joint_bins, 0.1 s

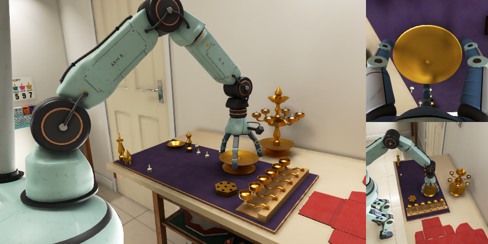R joints 22 35 92 4 44 -160, 485 -206 59, 1 -1 -100, -71 71 -1, 142, tips 0 -80 147, 70 40 147, -71 39 147. Torso joints 245. Base. Camera -299 -571 418, 76 60 -25, 60 -79 -6

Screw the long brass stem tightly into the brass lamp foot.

128 126 128 128 130 128 255 128 128 128 129 129 128 128 128 128 128 128 128 128
